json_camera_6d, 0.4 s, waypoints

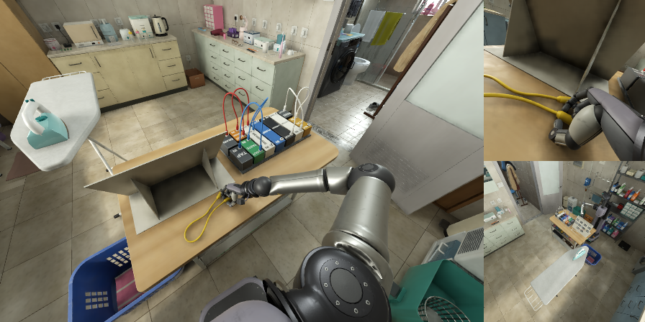R -70 169 676, -45 79 42, -61 -61 50, 10, tips 15 22 91, 15 52 92, 5 37 53, -8 36 47. Base. Head -28 48. Camera 1375, 0 -67 -74
{"arm": {"position": [-0.070, 0.169, 0.676], "rotation": [-0.654, 0.031, -0.756, -0.610, -0.612, 0.503], "gripper": 0.010, "thumb": [0.015, 0.022, 0.091], "index": [0.015, 0.052, 0.092], "middle": [0.005, 0.037, 0.053], "ring": [-0.008, 0.036, 0.047]}, "base": [0.000, 0.000, 0.000], "head": [-0.488, 0.836]}

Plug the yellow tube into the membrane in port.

{"arm": {"position": [-0.070, 0.169, 0.676], "rotation": [-0.654, 0.031, -0.756, -0.611, -0.612, 0.503], "gripper": 0.015, "thumb": [0.014, 0.020, 0.091], "index": [0.014, 0.059, 0.092], "middle": [0.005, 0.037, 0.058], "ring": [-0.008, 0.034, 0.054]}, "base": [0.000, 0.000, 0.000], "head": [-0.486, 0.836]}
